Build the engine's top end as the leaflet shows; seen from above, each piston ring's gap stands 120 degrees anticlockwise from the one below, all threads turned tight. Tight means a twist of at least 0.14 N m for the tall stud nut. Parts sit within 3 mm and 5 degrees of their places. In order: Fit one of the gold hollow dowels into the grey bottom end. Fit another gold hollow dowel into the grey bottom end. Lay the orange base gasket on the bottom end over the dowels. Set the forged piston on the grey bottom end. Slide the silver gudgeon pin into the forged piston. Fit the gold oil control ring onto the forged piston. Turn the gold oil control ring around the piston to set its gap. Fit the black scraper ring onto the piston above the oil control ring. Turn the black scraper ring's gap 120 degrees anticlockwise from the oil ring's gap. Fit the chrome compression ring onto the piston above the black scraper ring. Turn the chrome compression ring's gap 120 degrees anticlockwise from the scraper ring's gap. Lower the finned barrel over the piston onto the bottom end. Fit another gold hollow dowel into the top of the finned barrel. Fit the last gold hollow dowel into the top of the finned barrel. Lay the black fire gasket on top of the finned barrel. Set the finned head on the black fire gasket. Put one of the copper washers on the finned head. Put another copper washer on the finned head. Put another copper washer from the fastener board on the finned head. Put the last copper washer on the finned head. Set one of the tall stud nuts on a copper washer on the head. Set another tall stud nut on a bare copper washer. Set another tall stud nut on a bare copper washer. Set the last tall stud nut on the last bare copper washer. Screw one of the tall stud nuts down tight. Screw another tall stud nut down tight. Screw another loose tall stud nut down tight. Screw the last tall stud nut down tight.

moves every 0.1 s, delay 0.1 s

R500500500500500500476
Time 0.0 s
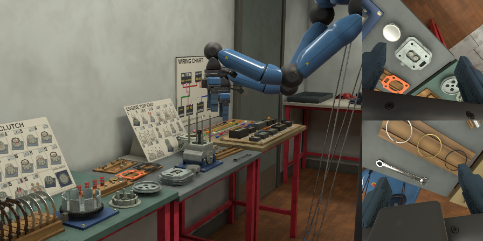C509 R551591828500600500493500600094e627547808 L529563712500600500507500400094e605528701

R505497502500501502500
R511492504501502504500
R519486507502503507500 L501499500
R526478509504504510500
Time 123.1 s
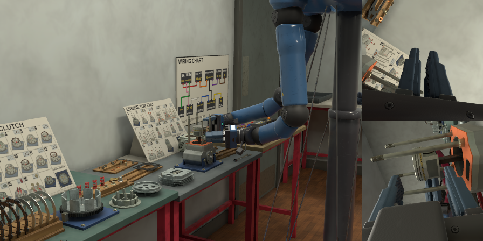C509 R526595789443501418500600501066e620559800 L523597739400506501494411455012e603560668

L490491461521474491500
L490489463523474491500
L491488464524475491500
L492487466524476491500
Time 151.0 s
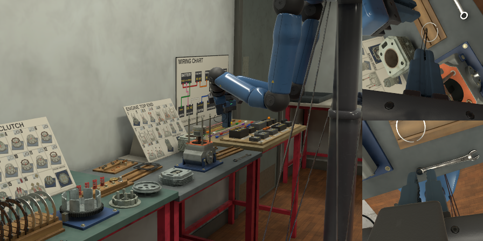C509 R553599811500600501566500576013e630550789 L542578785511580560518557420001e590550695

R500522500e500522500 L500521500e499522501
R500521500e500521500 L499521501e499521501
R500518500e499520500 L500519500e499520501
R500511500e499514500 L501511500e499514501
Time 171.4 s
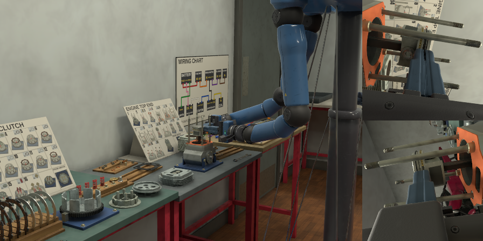C509 R522594783442497419499600497000e619559798 L525593770417499556502400500001e605561672

R502479501
R501481500
R500489500
hold
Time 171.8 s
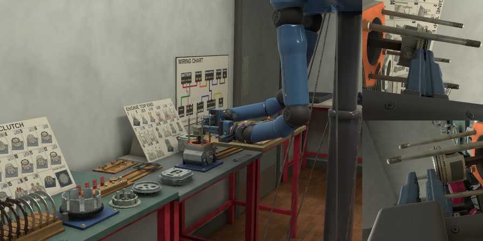C509 R523586784442498419499600497014e623560796 L525593770417499556502400500001e605561672

hold
hold
hold
R499498498506499497500
R499497496512498492500
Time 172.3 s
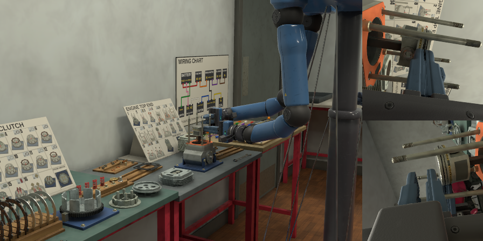C509 R523585784442497419499600497014e623560796 L525593770417499556502400500001e605561672

R499496495518497488500
R499495494523496485500
R499495495526496484500
R498496495527495485500
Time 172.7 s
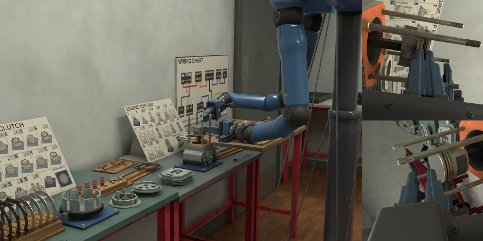C509 R522583782449534421518594529014e625561795 L525593770417499556502400500001e605561672

R497499494527492488500
R496502493528490491500
R495503492528488493500
R496502492528487493500
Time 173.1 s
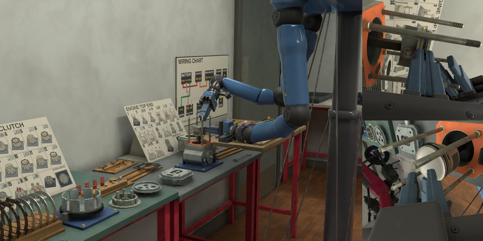C509 R521583779467572439526569568014e617559794 L525593770417499556502400500001e605561672

R496502493529487493500
R495502494528487493500
R496502495525484495500
R497501496521481497500
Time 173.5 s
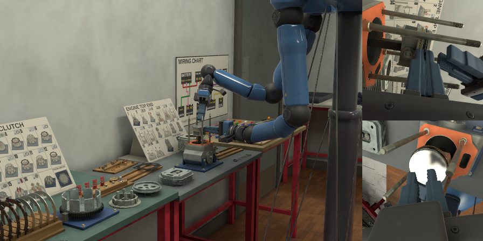C509 R519584776485594470513532594014e605554789 L525593770417499556502400500001e605561672

R498501498515476498500
R499502499509472499500
R500502500506470500500
R500502500506469500500
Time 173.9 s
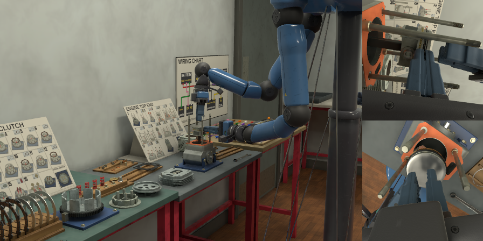C509 R518585775495599486476512596014e598551785 L525593770417499556502400500001e605561672

R500502500506469500500
R500502500506469500500
R499502501506470501500
R499502500506472501500
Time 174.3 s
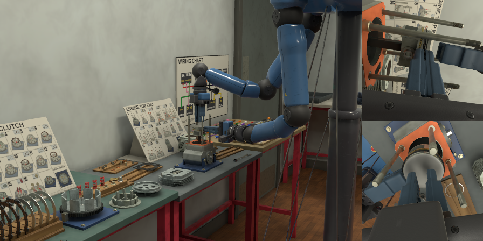C509 R518586775499600494434504575014e595549783 L525593770417499556502400500001e605561672

R499501500504478500500
R499500500503485500500
R499500500502493500500
hold
